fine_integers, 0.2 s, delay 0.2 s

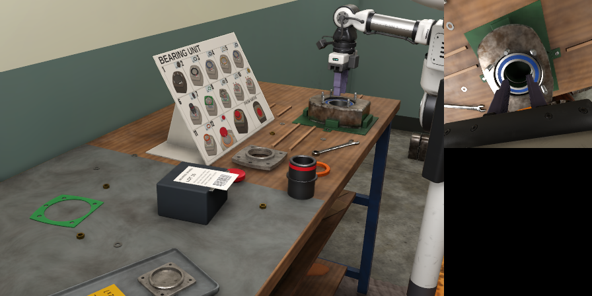R 757 -159 950, 0 0 -100, 45 -89 0, 30. Base. Camera -386 851 1360, 82 -43 -38, -46 -89 0
75706,-15937,94966,-30531,-7256,-17,3009,0,0,0

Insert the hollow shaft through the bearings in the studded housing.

71899,-11589,98010,-30582,-7279,52,7009,8,8,0
